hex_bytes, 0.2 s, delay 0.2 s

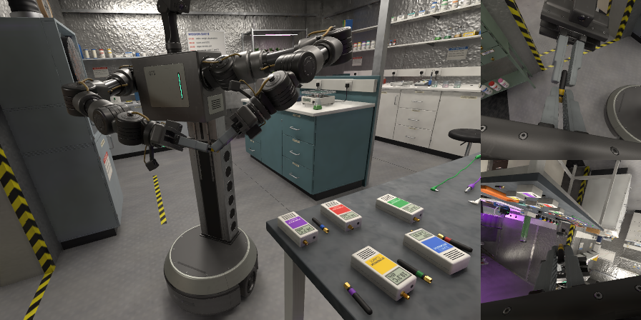R -107 179 581, 95 26 -20, 7 45 89, 13. L -71 178 577, -79 60 -12, 11 33 94, 8. Camera 1223, -2 35 93, 100 7 0

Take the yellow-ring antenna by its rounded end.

800800800800800800FFF8087FE7FB800800800C7E
